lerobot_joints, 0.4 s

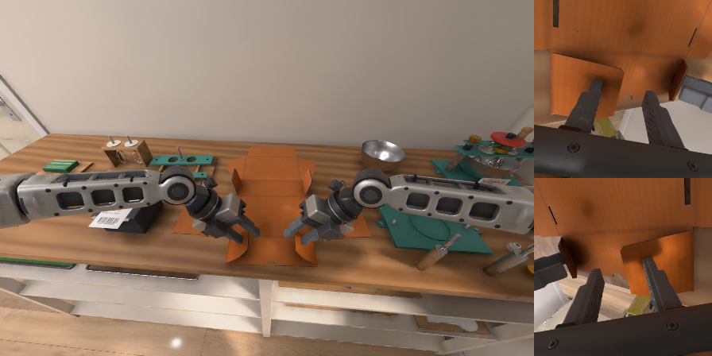R joints 71 51 -92 115 89 -49 59, 377 -74 58, 1 57 -82, -2 -82 -57, 44. L joints 76 46 -98 112 92 -46 59, 380 51 58, -1 -57 -82, -2 -82 57, 45. Torso joints 481. Base. Head 0 42. Camera 123 0 481, 74 0 -67, 0 -100 0
{"right_j1.pos": 70.8, "right_j2.pos": 51.1, "right_j3.pos": -92.2, "right_j4.pos": 114.7, "right_j5.pos": 89.3, "right_j6.pos": -48.5, "right_j7.pos": 58.8, "right_grip.pos": 40, "left_j1.pos": 75.6, "left_j2.pos": 46.1, "left_j3.pos": -97.5, "left_j4.pos": 112.2, "left_j5.pos": 91.5, "left_j6.pos": -46.3, "left_j7.pos": 58.6, "left_grip.pos": 41, "t1.pos": 481.1, "forward.pos": 0.0, "left.pos": 0.0, "turn_left.pos": 0.0, "pan.pos": 0.1, "tilt.pos": 42.1}

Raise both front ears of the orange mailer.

{"right_j1.pos": 72.6, "right_j2.pos": 49.6, "right_j3.pos": -92.3, "right_j4.pos": 115.9, "right_j5.pos": 87.0, "right_j6.pos": -50.8, "right_j7.pos": 63.1, "right_grip.pos": 40, "left_j1.pos": 78.7, "left_j2.pos": 44.3, "left_j3.pos": -99.2, "left_j4.pos": 113.2, "left_j5.pos": 90.0, "left_j6.pos": -47.5, "left_j7.pos": 62.9, "left_grip.pos": 41, "t1.pos": 480.9, "forward.pos": 0.0, "left.pos": 0.0, "turn_left.pos": 0.0, "pan.pos": 0.1, "tilt.pos": 42.1}
